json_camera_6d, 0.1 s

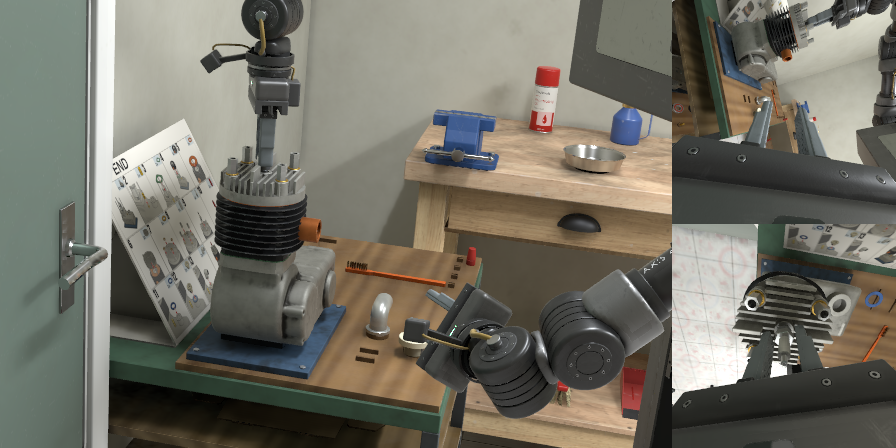R -106 -102 1651, -8 95 31, -16 -32 93, 28. L 112 108 1362, -35 -23 91, 53 -84 0, 30. Base. Camera 1542, 8 -95 -31
{"right": {"position": [-0.106, -0.102, 1.651], "rotation": [-0.984, -0.022, -0.178, -0.162, -0.316, 0.935], "gripper": 0.028}, "left": {"position": [0.112, 0.108, 1.362], "rotation": [-0.767, -0.483, -0.422, 0.535, -0.845, -0.004], "gripper": 0.030}, "base": [0.000, 0.000, 0.000]}

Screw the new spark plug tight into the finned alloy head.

{"right": {"position": [-0.106, -0.102, 1.651], "rotation": [-0.848, 0.100, -0.520, -0.524, -0.302, 0.797], "gripper": 0.028}, "left": {"position": [0.112, 0.108, 1.362], "rotation": [-0.767, -0.484, -0.422, 0.535, -0.845, -0.004], "gripper": 0.030}, "base": [0.000, 0.000, 0.000]}
